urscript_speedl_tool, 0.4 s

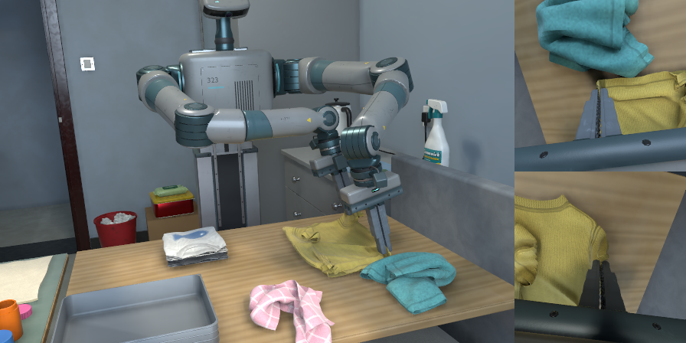R 233 412 1250, 26 96 -9, 94 -23 26, 4. L 270 436 1038, 23 97 7, -94 24 -26, 3. Base. Camera 478, -1 23 97, 100 5 0

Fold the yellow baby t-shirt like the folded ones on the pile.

speedl(in_tool([-0.005, -0.062, -0.037, -0.30, 0.07, 0.04]), a=5) # right
rq_move(255) # right
speedl(in_tool([0.000, 0.029, -0.018, 0.31, 0.00, 0.00]), a=5) # left
rq_move(245) # left
set_base([0.000, 0.000, 0.000])
